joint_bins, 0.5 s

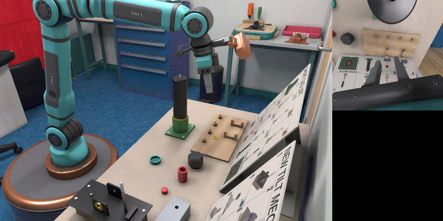R joints 10 6 91 3 70 -12, 760 -112 214, 20 1 -98, -3 100 0, 32. Camera 781 -970 606, -18 85 -50, 98 19 -3

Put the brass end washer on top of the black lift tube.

128 155 128 124 127 116 73
